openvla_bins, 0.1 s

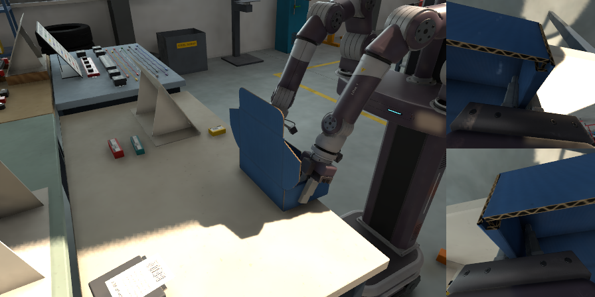R 115 34 1065, -34 88 32, 45 45 -77, 21. L 221 136 876, -35 88 31, 45 45 -77, 13. Base. Camera 1404, -3 -86 -52

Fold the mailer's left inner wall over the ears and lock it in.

128 128 128 128 128 128 56 128 128 128 128 128 128 24 128 128 128
